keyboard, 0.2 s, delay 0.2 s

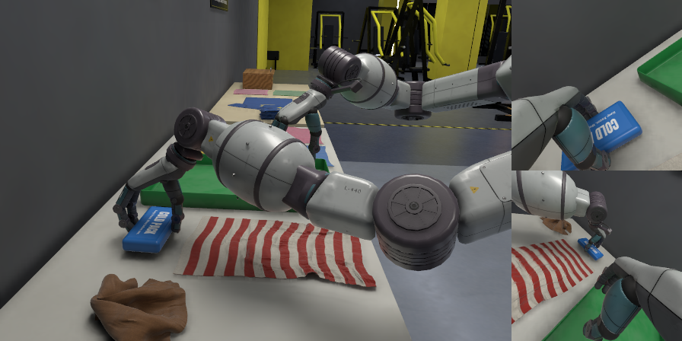R 107 316 1076, -1 100 -1, -96 -1 -28, 72, tips 21 12 154, 30 104 155, 6 104 155. L -217 426 890, 0 100 0, 100 0 -10, 75, tips 21 -10 153, 30 -104 155, 6 -105 155. Base. Camera 465, 1 32 95, 100 -2 0

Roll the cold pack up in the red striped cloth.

L> x15
